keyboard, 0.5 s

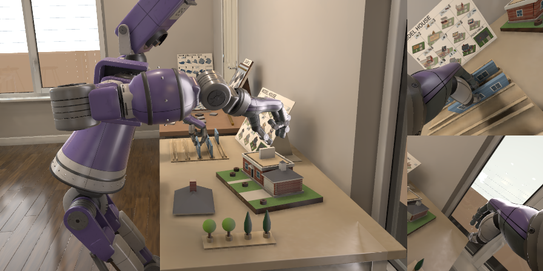R 167 275 968, 38 91 19, 81 -42 40, 18, tips 15 30 125, 24 63 125, 6 63 125, -10 41 66. L -40 542 1819, 0 100 0, -99 0 -10, 5, tips 15 -37 124, 24 -57 125, 6 -57 125, -10 -40 64. Base. Camera 592, -1 27 96, 100 2 0

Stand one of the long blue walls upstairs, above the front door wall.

L> r18 x5 thumb -1 4 1 index 1 -1 0 middle 0 -1 0 ring 0 -1 -2
